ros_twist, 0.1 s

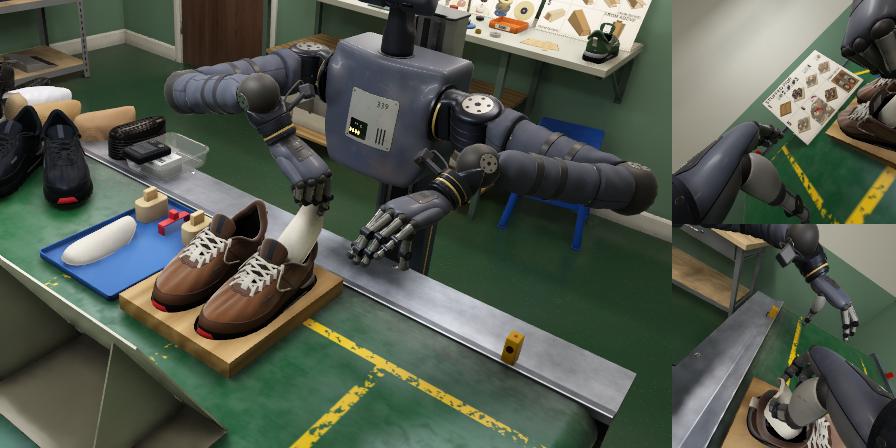R 447 102 989, -15 0 -99, 6 100 -1, 18, tips 15 23 124, 15 66 125, 6 45 63, -10 42 56, -22 42 51. L 520 303 1001, 44 -7 -90, -85 31 -43, 96, tips 15 12 123, 21 -106 124, 4 -106 125, -13 -107 122, -28 -104 102. Base. Camera 1322 759 1608, -71 -49 -51, -61 79 9

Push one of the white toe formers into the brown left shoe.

right_twist: {linear: {x: 0.057, y: -0.005, z: -0.078}, angular: {x: -0.02, y: -0.19, z: 0.00}}
right_gripper: {position: 0.000}
right_thumb: {thumb_x: 0.000, thumb_y: 0.000, thumb_z: 0.000}
right_index: {index_x: 0.000, index_y: 0.000, index_z: 0.000}
right_middle: {middle_x: 0.000, middle_y: 0.000, middle_z: 0.000}
right_ring: {ring_x: 0.000, ring_y: 0.000, ring_z: 0.000}
right_little: {little_x: 0.000, little_y: 0.000, little_z: 0.000}
left_twist: {linear: {x: 0.000, y: 0.000, z: 0.000}, angular: {x: 0.00, y: 0.00, z: 0.00}}
left_gripper: {position: 0.096}
left_thumb: {thumb_x: 0.000, thumb_y: 0.000, thumb_z: 0.000}
left_index: {index_x: 0.000, index_y: 0.000, index_z: 0.000}
left_middle: {middle_x: 0.000, middle_y: 0.000, middle_z: 0.000}
left_ring: {ring_x: 0.000, ring_y: 0.000, ring_z: 0.000}
left_little: {little_x: 0.000, little_y: 0.000, little_z: 0.000}
cmd_vel: {linear: {x: 0.000, y: 0.000}, angular: {z: 0.00}}
